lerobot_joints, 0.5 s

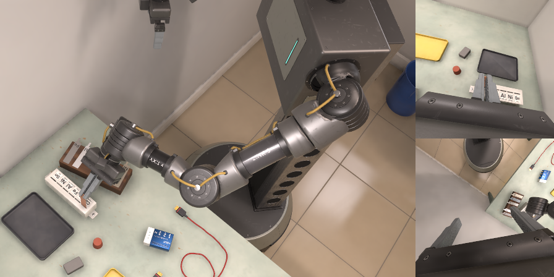R joints 138 8 -126 114 -46 33 -166, 449 -85 447, 0 0 -100, 0 100 0, 110. L joints 53 16 -65 70 -65 -85 -25, 656 237 134, 55 50 -67, 67 -74 0, 5. Torso joints 885. Camera 636 779 1436, -24 -45 -86, -97 17 18
{"right_j1.pos": 137.8, "right_j2.pos": 7.6, "right_j3.pos": -125.7, "right_j4.pos": 113.7, "right_j5.pos": -46.0, "right_j6.pos": 33.2, "right_j7.pos": -166.0, "right_grip.pos": 100, "left_j1.pos": 52.7, "left_j2.pos": 15.9, "left_j3.pos": -65.3, "left_j4.pos": 70.0, "left_j5.pos": -64.8, "left_j6.pos": -85.3, "left_j7.pos": -24.6, "left_grip.pos": 4, "t1.pos": 884.9}

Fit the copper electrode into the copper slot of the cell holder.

{"right_j1.pos": 137.8, "right_j2.pos": 7.6, "right_j3.pos": -125.7, "right_j4.pos": 113.7, "right_j5.pos": -46.0, "right_j6.pos": 33.2, "right_j7.pos": -166.0, "right_grip.pos": 100, "left_j1.pos": 53.1, "left_j2.pos": 16.0, "left_j3.pos": -67.0, "left_j4.pos": 69.5, "left_j5.pos": -63.4, "left_j6.pos": -84.2, "left_j7.pos": -24.7, "left_grip.pos": 0, "t1.pos": 884.9}
